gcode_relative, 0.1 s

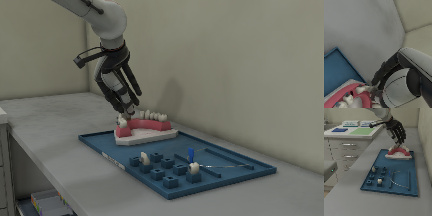R 655 292 938, 45 -5 -89, -1 100 -6, 7, tips 21 51 176, 30 83 178, 6 76 177, -17 75 173, -39 77 155. Base. Camera 154 -773 1159, 49 85 -19, 86 -51 -2

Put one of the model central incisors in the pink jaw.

G91 G1 X-0.2 Y-0.2 Z-2.2 A0.0 B0.0 C0.0 S0.0
